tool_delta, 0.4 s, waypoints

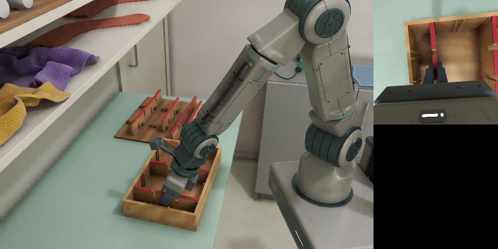R -64 663 705, -38 92 11, 29 0 96, 7. Base. Camera 1561, -1 53 85, 100 1 0

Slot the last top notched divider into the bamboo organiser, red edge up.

R497500507500498500519 B500500500
